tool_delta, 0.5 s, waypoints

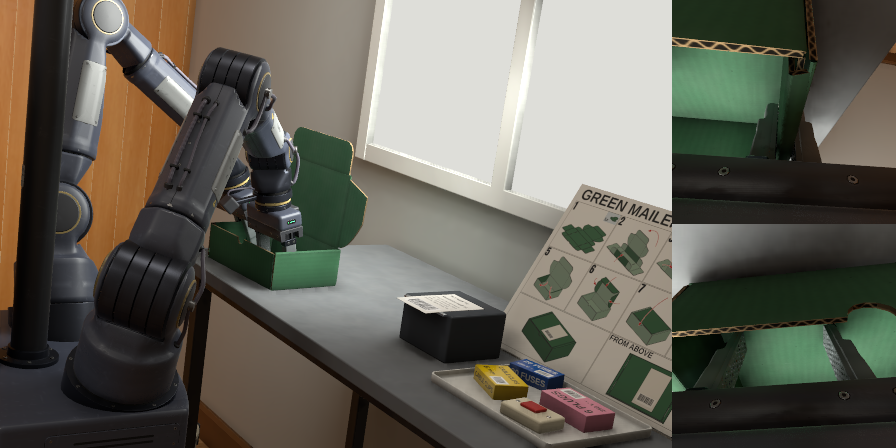R -40 508 1902, 17 98 13, -59 0 80, 70. L -99 498 2042, 35 90 25, -60 1 80, 10. Base. Camera 524, 3 21 98, 99 -13 0

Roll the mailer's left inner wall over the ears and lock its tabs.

R503499510500501500499 L504498505499501501507 B501500500
